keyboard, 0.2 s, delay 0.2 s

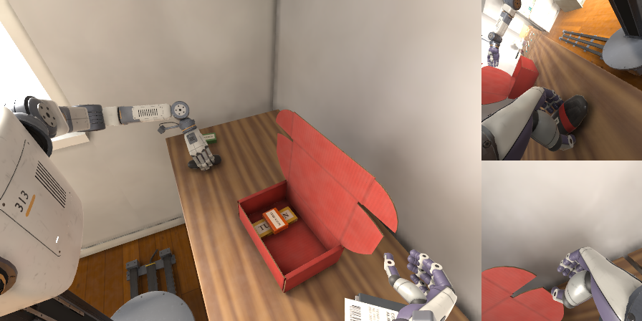R 286 489 217, -1 28 96, 100 0 1, 32, tips 15 23 124, 21 70 125, 4 71 126, -12 71 122, -27 73 109. L -195 718 752, 29 95 10, -25 -2 97, 63, tips 15 -8 124, 21 -87 126, 4 -86 125, -12 -83 121, -27 -83 109. Camera 735, -4 69 72, 100 6 0

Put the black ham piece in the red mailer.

L> x9 thumb 0 -2 0 index 0 2 0 middle 0 -4 0 ring 0 3 0 little 0 1 0
